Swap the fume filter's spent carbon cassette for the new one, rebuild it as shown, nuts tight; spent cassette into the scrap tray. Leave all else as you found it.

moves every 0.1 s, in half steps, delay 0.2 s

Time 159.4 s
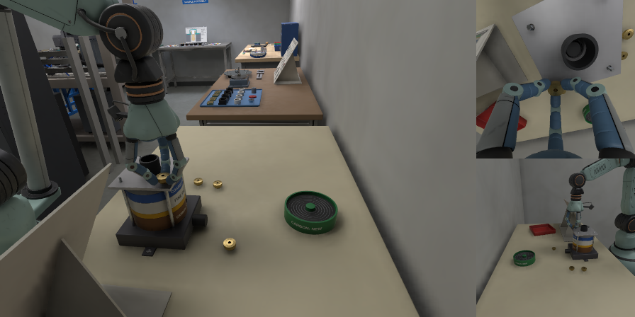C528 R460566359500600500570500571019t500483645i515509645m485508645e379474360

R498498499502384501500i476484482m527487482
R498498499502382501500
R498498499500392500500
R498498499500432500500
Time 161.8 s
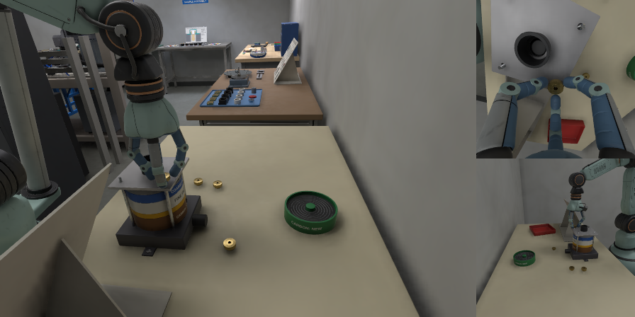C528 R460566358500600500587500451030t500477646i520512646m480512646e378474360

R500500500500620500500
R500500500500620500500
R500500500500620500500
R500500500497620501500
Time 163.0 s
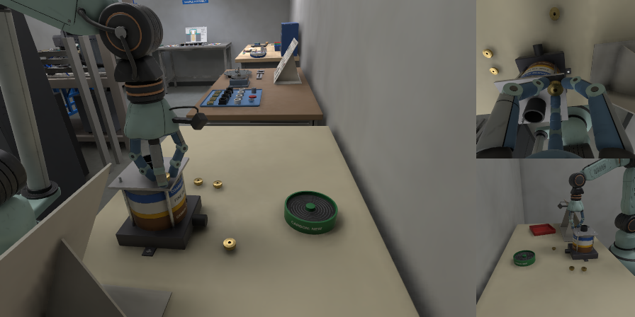C528 R460566359500600500434500425024t500479647i516510647m483510646e379474360

R500500500500382500500t500523487i473484480m527485481
R498500499503380499500m526486482
R498498499503382499500
R498498499500380500500m525486483
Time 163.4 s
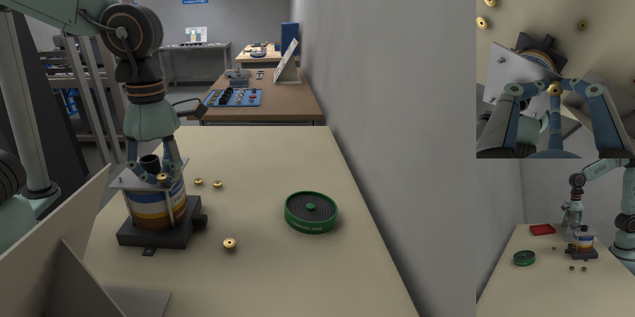C528 R460566359500600500509500400019t500482646i514509645m485508645e379474360

R498498499500380500500
R498498499500382500500
R498498499500382500500
R498498499502380501500
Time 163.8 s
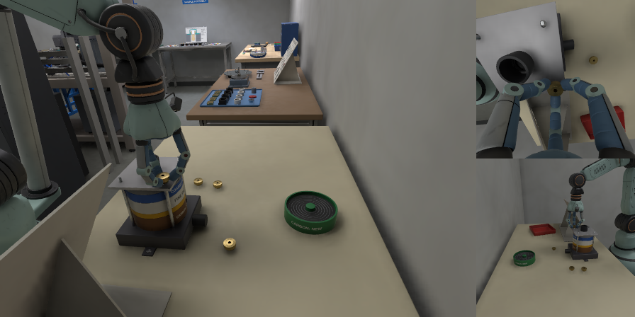C528 R460566359500600500583500445019t500482646i514509645m485509645e378474360

R499498497502382501500
R499498497500382500500
R498496499500380500500
R499494497500380500500
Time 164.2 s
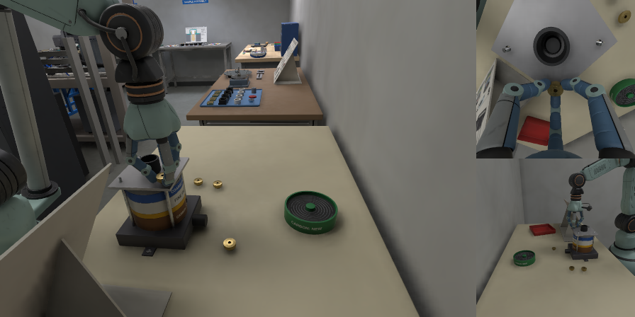C528 R460566359500600500596500529019t500483645i514509645m485509645e379474360

R499494497500382500500
R501492498500380500500
R501492498500380500500i475483481m526487483
R501492498500388500500
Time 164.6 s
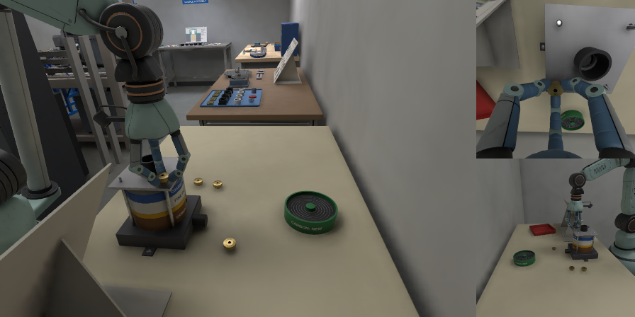C528 R460566359500600500537500593019t500483645i514510645m484509645e379474360

R500494500500430500500
R500500500500474500500
hold
hold
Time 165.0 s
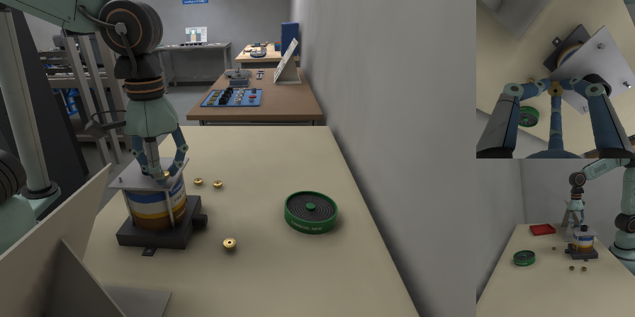C528 R460565359500600499484501599019t500483645i515509645m485510645e378474360

R501476498500514500500t500519490i476486484m523487485
R505452496500532500500t500517491i479488487m519488488
R523452484500560500500t500514493i482489489m517490490
R546466470500584500500t500513494i484490491m515491492
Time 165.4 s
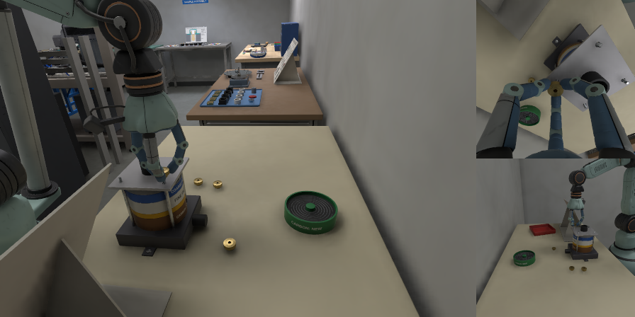C528 R460560358500600500495500600019t500483646i514509646m485509645e377474360

R572486456500596500500t500512495i485490492m514492493
R588504445500598500500t500512495i486491492m513493493
R591526440500598500500t500511495i487491493m513493494
R587544444498596499500i487492493
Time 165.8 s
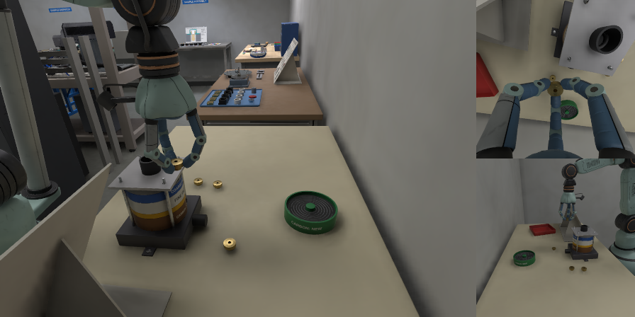C528 R474556349500600500559500581020t500482646i515509646m484509645e390476359

R574566453498596499500m512493494
R557586463498596499500
R538600475498600499500
R524604485498598499500t500510495i488492493m512494494
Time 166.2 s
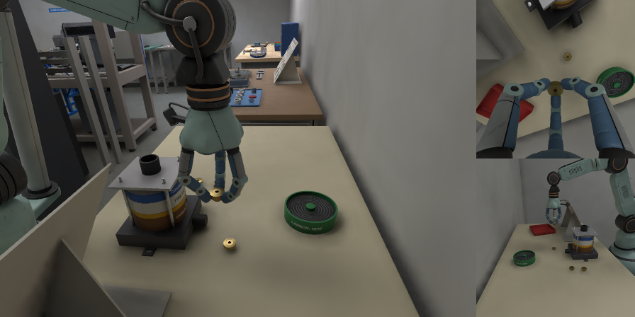C528 R490569339499600501598501522020t500482646i515509646m484509646e409483355

R512604493498596499500
R503604499498596499500
R499592502498594499500i488493493
R497574501498584499500
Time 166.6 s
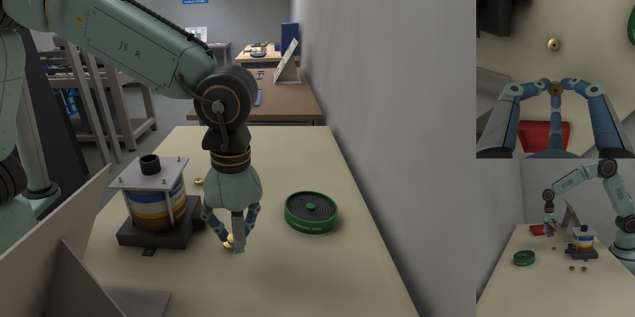C528 R494592337499600501587501451020t500482646i515509646m484510646e419489353

R497550501498550499500
R499530502t500507497i491494496m508495496
R500512500t500502499i497498499m503498499
Rt500499500i501500500m499501500
